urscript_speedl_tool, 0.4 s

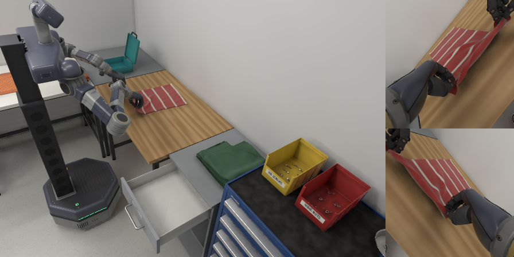R -292 975 1384, 5 100 6, 58 -8 81, 0, tips 16 47 121, 24 59 126, 4 56 125, -12 51 122, -28 53 109. L -434 977 1593, 7 100 2, -97 7 -22, 0, tips 17 -47 122, 23 -59 127, 4 -54 125, -12 -49 122, -28 -51 109. Base. Camera 1857, 5 63 77, 100 -8 0

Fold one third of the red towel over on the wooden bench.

speedl(in_tool([0.033, -0.089, 0.059, 0.12, 0.02, -0.05]), a=5) # right
rq_move(255) # right
set_thumb([0.000, 0.000, 0.000]) # right
set_index([0.000, 0.000, 0.000]) # right
set_middle([0.000, 0.000, 0.000]) # right
set_ring([0.000, 0.000, 0.000]) # right
set_little([0.000, 0.000, 0.000]) # right
speedl(in_tool([0.033, 0.091, 0.057, -0.11, 0.00, 0.04]), a=5) # left
rq_move(255) # left
set_thumb([0.000, 0.000, 0.000]) # left
set_index([0.000, 0.000, 0.000]) # left
set_middle([0.000, 0.000, 0.000]) # left
set_ring([0.000, 0.000, 0.000]) # left
set_little([0.000, 0.000, 0.000]) # left
set_base([0.000, 0.000, 0.000])
